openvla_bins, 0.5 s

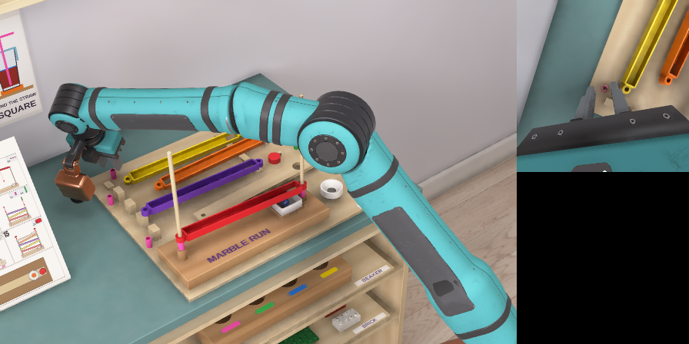R -330 -21 1920, 18 48 86, 93 19 -30, 28. Camera 1209, -4 -79 -62

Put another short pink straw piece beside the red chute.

129 137 136 128 128 128 65
